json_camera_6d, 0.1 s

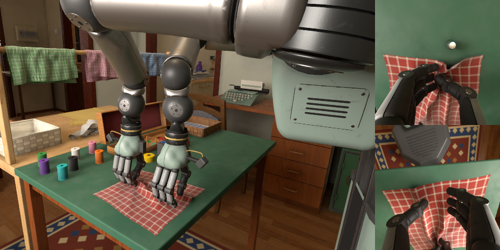R -36 184 663, -6 97 24, -57 17 -81, 37, tips 0 -28 145, 23 27 146, 0 27 147, -23 27 146. L -172 165 763, -6 96 26, 56 -18 81, 0, tips 0 6 142, 23 -7 144, 0 -12 145, -23 -7 145. Base. Camera 389, 4 -96 -27
{"right": {"position": [-0.036, 0.184, 0.663], "rotation": [0.822, 0.180, -0.540, -0.567, 0.167, -0.807], "gripper": 0.037, "thumb": [0.000, -0.028, 0.145], "index": [0.023, 0.027, 0.146], "middle": [0.000, 0.027, 0.147], "ring": [-0.023, 0.027, 0.146]}, "left": {"position": [-0.172, 0.165, 0.763], "rotation": [-0.824, -0.190, 0.534, 0.564, -0.181, 0.806], "gripper": 0.000, "thumb": [0.000, 0.006, 0.142], "index": [0.023, -0.007, 0.144], "middle": [0.000, -0.012, 0.145], "ring": [-0.023, -0.007, 0.145]}, "base": [0.000, 0.000, 0.000]}

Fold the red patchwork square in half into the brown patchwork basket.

{"right": {"position": [-0.037, 0.187, 0.666], "rotation": [0.832, 0.175, -0.526, -0.552, 0.162, -0.818], "gripper": 0.032, "thumb": [0.000, -0.024, 0.144], "index": [0.023, 0.027, 0.146], "middle": [0.000, 0.025, 0.147], "ring": [-0.023, 0.025, 0.146]}, "left": {"position": [-0.171, 0.168, 0.765], "rotation": [-0.824, -0.188, 0.535, 0.565, -0.186, 0.804], "gripper": 0.000, "thumb": [0.000, 0.002, 0.140], "index": [0.023, -0.006, 0.144], "middle": [0.000, -0.004, 0.144], "ring": [-0.023, -0.006, 0.144]}, "base": [0.000, 0.000, 0.000]}
